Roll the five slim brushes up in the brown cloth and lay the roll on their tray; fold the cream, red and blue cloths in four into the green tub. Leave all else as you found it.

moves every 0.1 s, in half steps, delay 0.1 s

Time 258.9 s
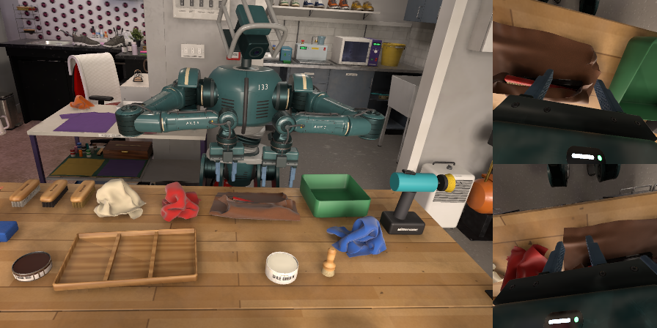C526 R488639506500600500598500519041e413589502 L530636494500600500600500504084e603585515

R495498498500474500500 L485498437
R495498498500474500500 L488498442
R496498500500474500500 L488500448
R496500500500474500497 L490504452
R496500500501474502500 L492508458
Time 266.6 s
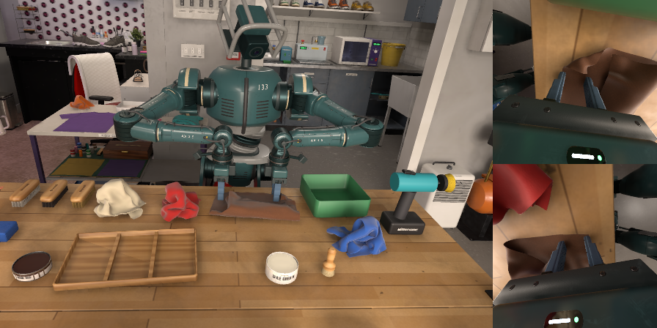C526 R485653503500600500497500600035e409594505 L531653504500600500504500400036e605593517

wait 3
R500508500500500500497 L499508498500500500497
L499506498
R499508498500500500496 L501506497500500500495
L500506496
R500508496500500500492 L500506496500500500497
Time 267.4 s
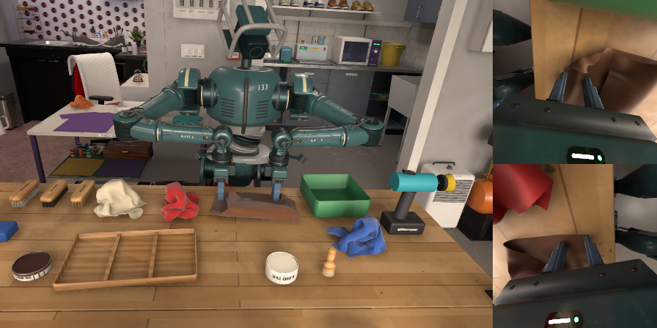C526 R485653503500600500497500600035e409594505 L531653504500600500504500400031e605593517

hold
R498508496500500500496 L501508497500500500497
R498506496 L502508495
R498508496499500503497 L502506495500500500496
R500508496
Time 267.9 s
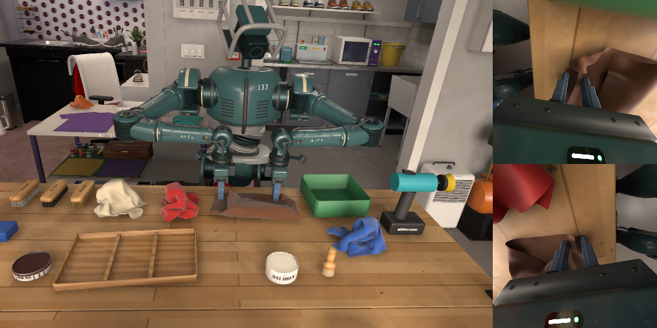C526 R485653502500600500496500600022e409594505 L531653503500600500504500400022e605593517

R500508496500500500497 L500508496500500500497
hold
R498508495500502500496 L500506496500500500497
L502508495
R498508495500500500497 L502508495500500500496
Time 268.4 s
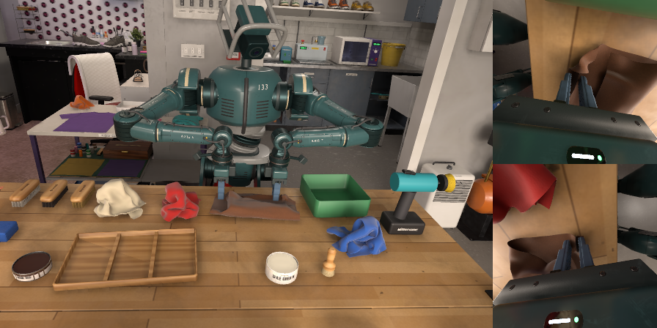C526 R485653501500600500497500600015e409594505 L531653503500600500503500400016e605593517

hold
R498508496499500503497 L500506496499500498497
R500508496
R500508496500500500497 L502508495500500500497
R498508496
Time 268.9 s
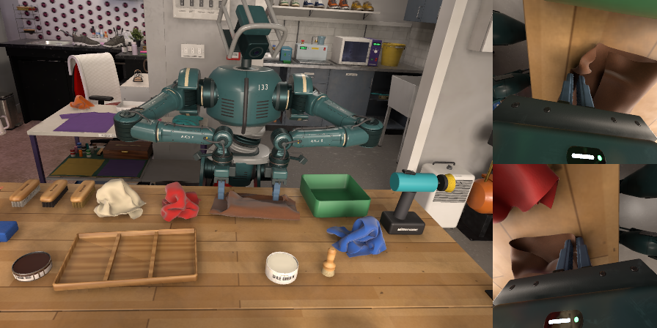C526 R485653501500600500496500600005e410594504 L531653502500600500503500400005e605593517

R498508496 L501508497
R498508495 L501506497500498500504
R498508495501500502495 L502508495500498500495
hold
R498508496
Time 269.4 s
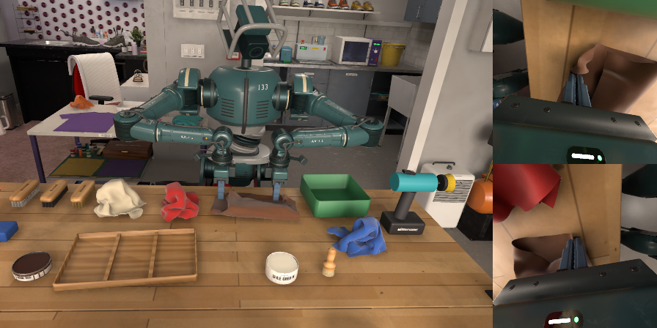C526 R485653500500600500496500600002e410594504 L531653501500600500504500400002e605593517

hold
hold
R499510498
L501506497
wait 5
R499504498 L501502497
R497498499500502500500 L503496497
R497490499 L504488498
R498482501 L503480501500502500500
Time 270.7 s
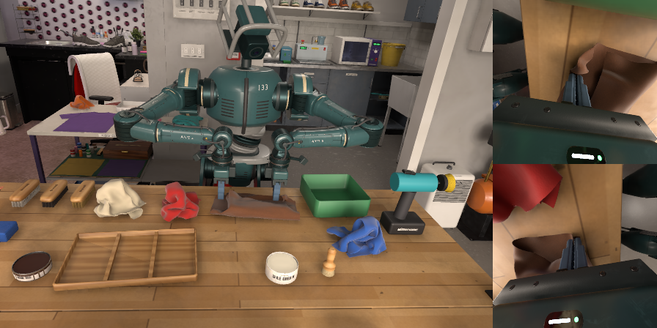C526 R485653500500600500497500600002e409594504 L531652501500600500504500400002e605593517

R498478501 L501480502
R500480500 L500482500502500499500
R499482498 L501482497
R500482496503500501500 L500482496502500499500
R499482494 L501482493504500498500
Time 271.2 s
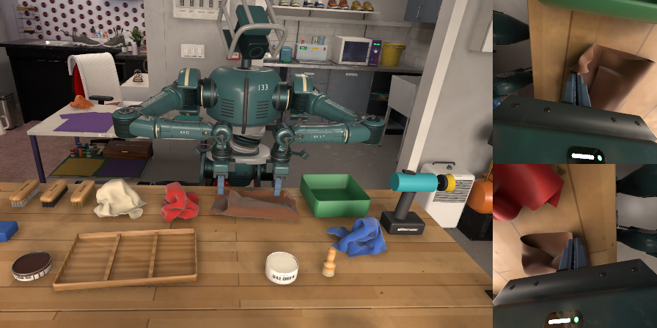C526 R484647500500600500497500600002e409591504 L532647501500600500503500400002e605590517

R500482491504500500500 L502482490504500500500
R500482489506500499500 L501482487504500500500
R500482485506500499500 L501484487506500499500
R500484485507500501500 L503486486508500499500
R502486484507500501500 L502486484507500501500
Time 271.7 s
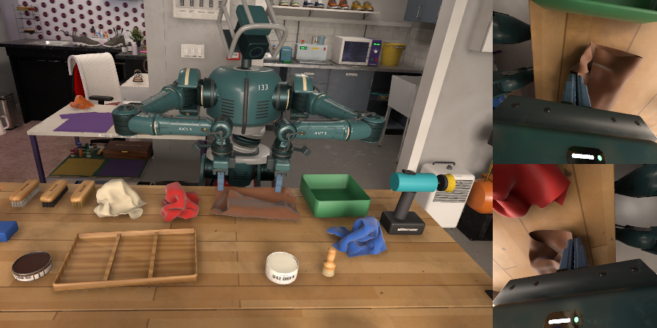C526 R484642497500600505497495600002e410589504 L532642498500600505503505400002e604588516

R502486484506500499500 L502486484507500501500
R500488485506500499500 L502488484506500499500
R499490483507500501500 L499490483506500499500
R500490480507500501500 L501492482507500501500
R500490480509500500500 L502492479509500500500
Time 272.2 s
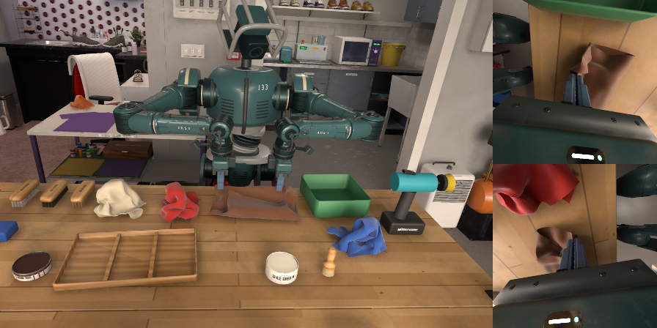C526 R485639492500599511497489599002e411588503 L532638494500599511503511401002e602587514

R500492480509500500500 L502492479509500500500
R499492478509500500500 L501492478508500499500
R501492478509500500500 L501492478508500499500
R501494478509500500500 L501492478509500500500
R499494478507500501500 L499494478509500500500
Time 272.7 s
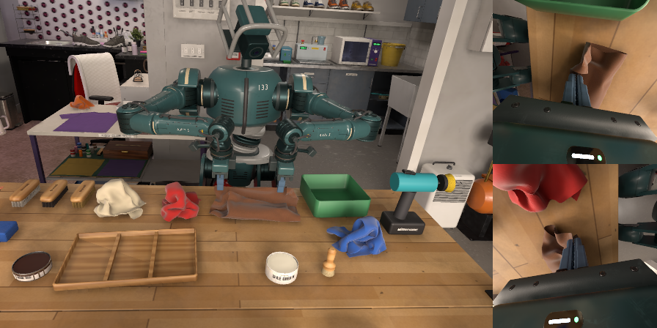C526 R485636487499598520497480598002e415587501 L532636488500598520503520402002e599586512

R500494480507500501500 L502496479508500499500
R501496482506500499500 L501496482506500499500
R500496485506500499500 L500496485504500500500
R500496489504500500500 L501496488504500500500
R499498494
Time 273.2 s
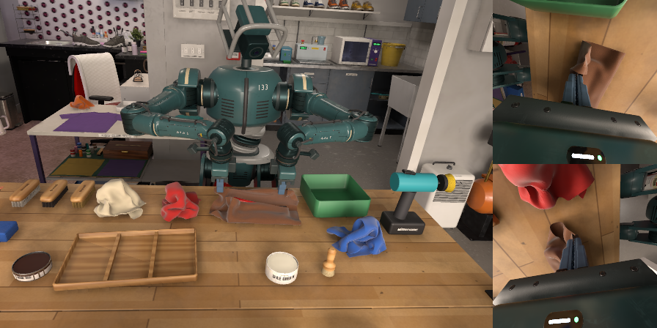C526 R485635481499596527497473596002e418587500 L532635482499596527503527404002e595586510

L499500498
hold
hold
hold
hold
hold
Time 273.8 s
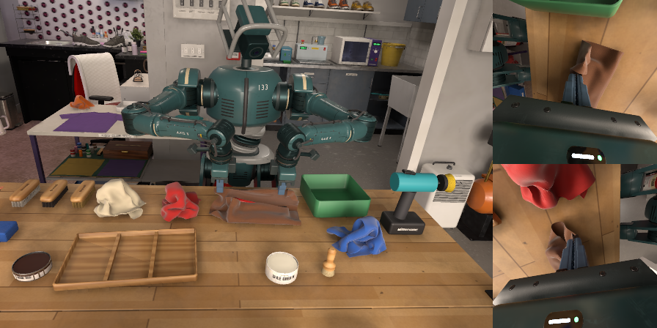C526 R485635481499596527497473596002e419587500 L532634482499596528503528404002e595586509

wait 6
R501498502 L501498502
R499496503498500501500 L502494504497500499500
R500492504496500500500 L500492504496500500500
R500490504496500500500 L501490506496500500500
R499490507496500500500 L501490506496500500500
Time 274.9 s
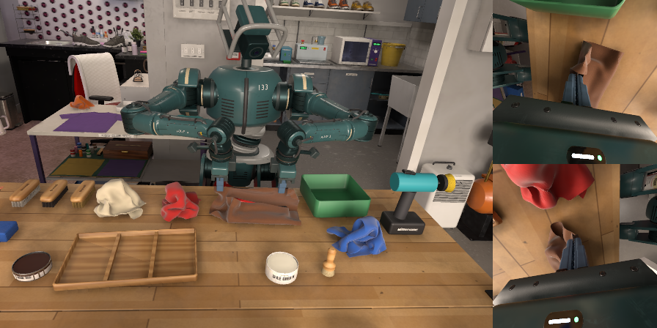C526 R485633481499597525497475597002e418586500 L532633483499597525503526403002e595585510

R499490507494500501500 L501490506494500501500
R499490507494500501500 L501488506494500501500
R501490506496500500500 L501488506496500500500e505484502
R501490506496500500500e495486502 L499490507496500500500e504484500
R498490505496500500500 L499490507496500500500e506496504
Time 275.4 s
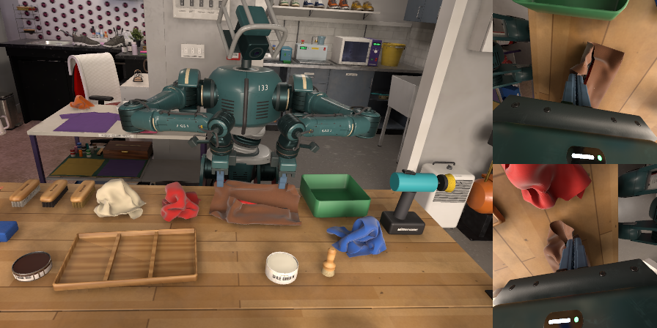C526 R485631483499598520497480598002e416585501 L533630484499598520503520402002e598583511

R498492505 L501492506496500500500e503496501
R500496504498500501500 L502496504
hold
hold
hold
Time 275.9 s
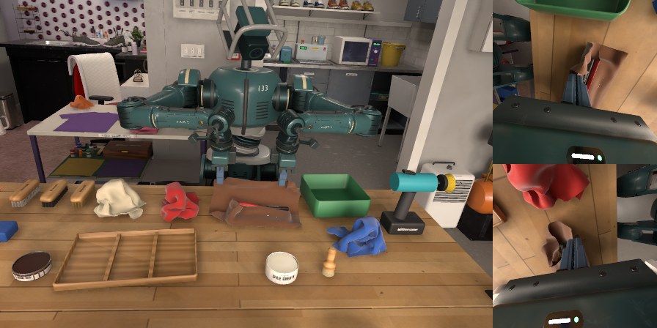C526 R485629484499598517497483598002e415583501 L532629485499598518503518402002e599582511

L500500500
hold
hold
hold
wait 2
R499500494502500499500 L499500494502500499500
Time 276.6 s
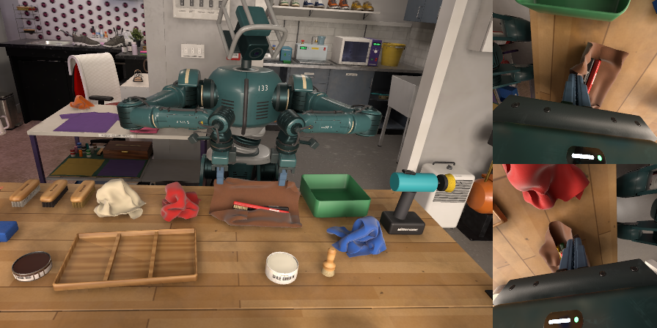C526 R485629484499598518497482598002e415583501 L532629485499598518503518402002e599582511

R501500487504500500500 L501502487504500500500
R501502482506500499500 L501502482506500499500
R500504480509500500500 L502502479509500500500
R500502480509500500500 L502502479509500500500
R500502480507500501500 L501504478508500499500
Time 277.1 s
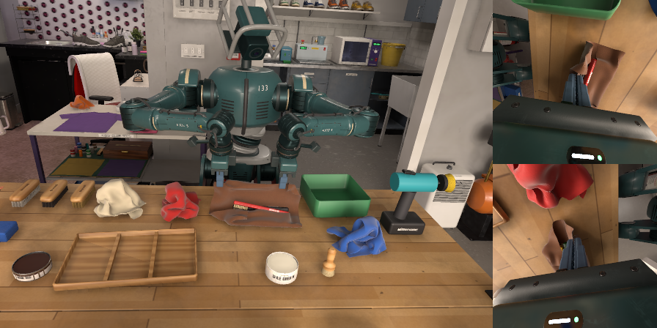C526 R485630480499597523497477597002e417583500 L533629481499597524503524403002e596582510

R500504480506500499500 L500504480506500499500
R501504482506500499500 L501504482506500499500
R501504482506500499500 L501504482506500499500
R499504483504500500500 L502506484504500500500
R500506485504500500500 L500506485504500500500
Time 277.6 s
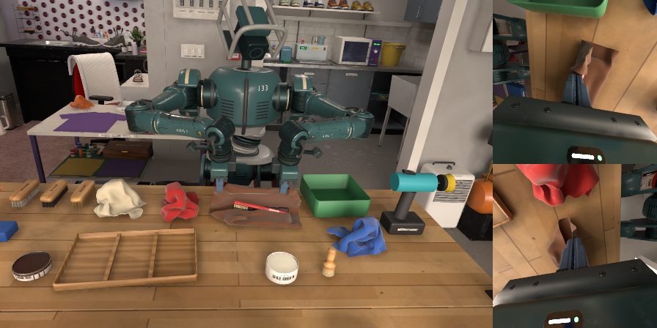C526 R485631475499596530497470595002e422584499 L533630476499595530503530405002e591583507

R500506485505500502500 L500506485504502500500
R500506485505500502500 L500506485506500499500
R501506487504500500500 L500508485506500499500
R501506487504500500500 L500508485504500500500
R501508487506500499500 L500508485504500500500
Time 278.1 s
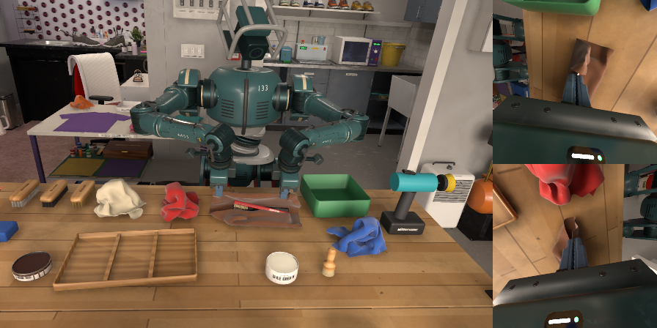C526 R485632471498594534498466594002e426585498 L533632472499594534503534406002e587584506

R501510488506500499500 L501510487504500500500
R501510488504500500500 L501512487504500500500
R500508489504500500500 L501512487504500500500
R500508491 L501512487504500500500
R500508491504500500500 L500510491504500500500
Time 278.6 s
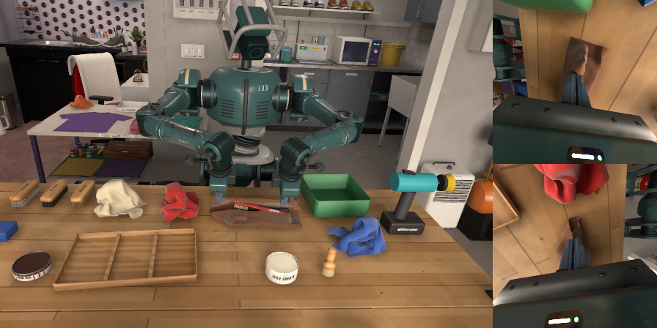C526 R485635468499592539498461592002e430586497 L533635468499592539503539408002e583586504

R501506493 L499508494
R501504497 L500504496
hold
hold
hold
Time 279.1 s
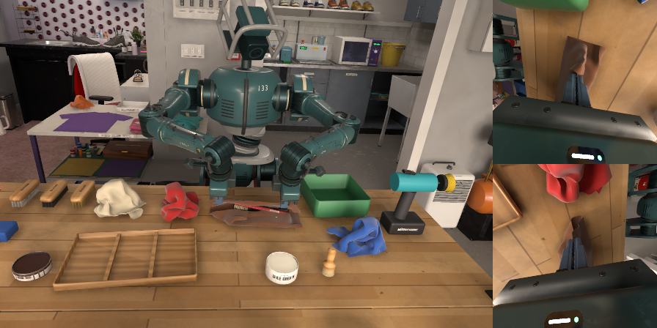C526 R485636466498592540498460591002e432587497 L533636467499592540503540409002e580587503

hold
hold
hold
hold
hold
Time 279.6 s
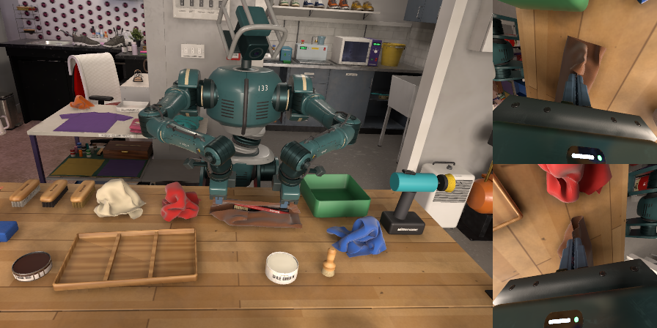C526 R485636466498592540498460592002e432587497 L533636466499592540503540408002e580587503

R499502494 L500502496
R500506489 L500506491
R501510487 L501510488
R500510485 L501512487
R502510484 L501512487
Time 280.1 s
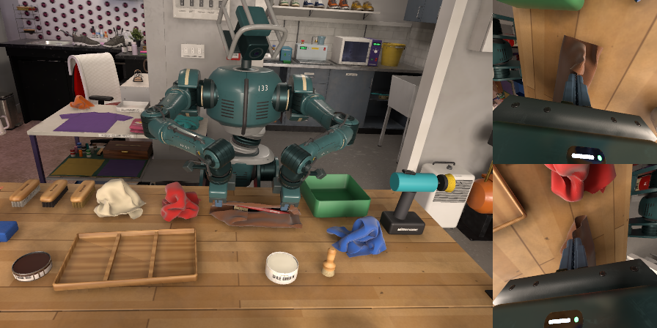C526 R485637464498591540498460591002e434587496 L533638464499591540503540409002e579587503

R502512484 L501512487
R501514487 L500514489
R500516489 L500514489
R500516489 L500516491
R502516490 L500516491
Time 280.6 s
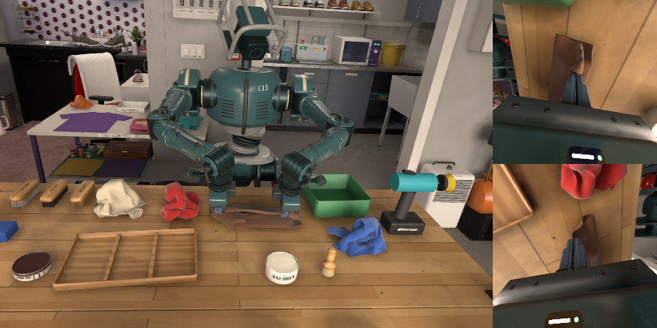C526 R486641460498591540498460591002e438589496 L533641461499591540503540409002e575588502

R503514492 L500514491
R501512493 L499510494
L499506498
hold
L500500500
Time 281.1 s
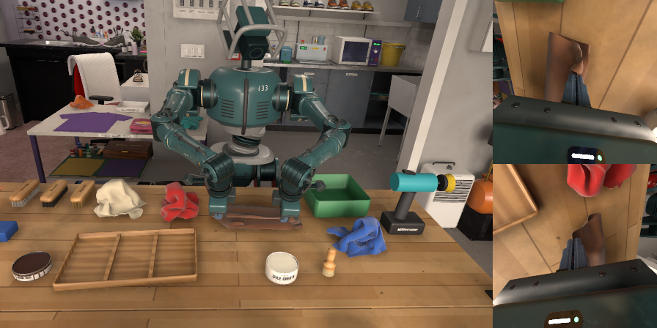C526 R486644459498591540498460591002e441590496 L533644460499592540503540409002e573590502

hold
hold
L500500500
hold
hold
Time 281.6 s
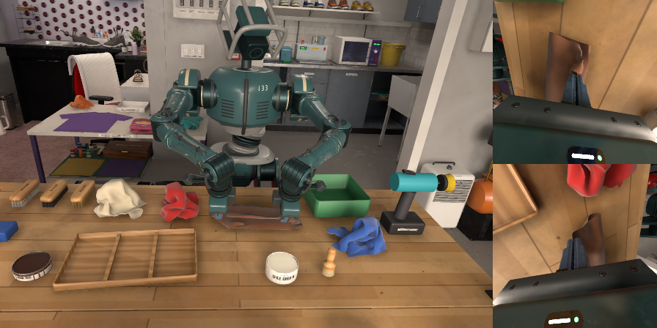C526 R486644459498592540498460592002e441590496 L533644460499592540503540408002e573590502

hold
hold
hold
R499506498 L500504500
R501510497 L499508498
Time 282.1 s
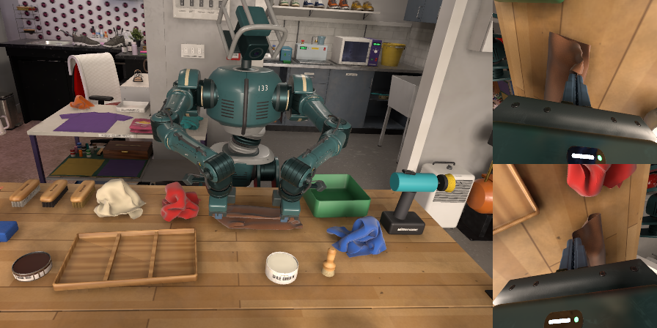C526 R486644458498592540498460592002e441590496 L533644460499592540503540408002e573590502

R501514497e508496499 L500512496
R500516496e509500500 L501514497
R499514494 L501512497
R500512496500500500510 L500510496500500500510
R500506496500500500505 L500504496500500500505
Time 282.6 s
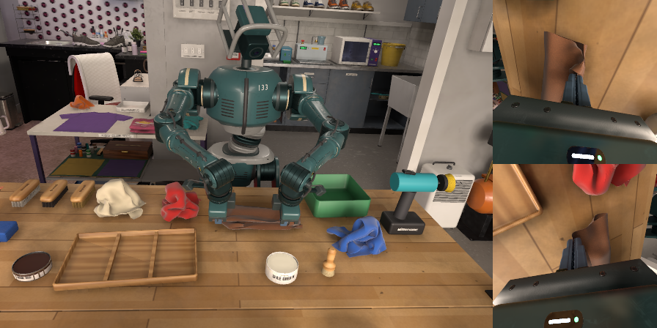C526 R486648457498591540498460591002e443591496 L533647459499592540503540409002e572591502

R500504496500500500504 L500502496500500500505
R500502496497500499500 L500500496498500501500
R499502494496500500505 L500500496497500499505
R499500494 L499500494496500500500
R502500495496500500507 L499500494496500500506
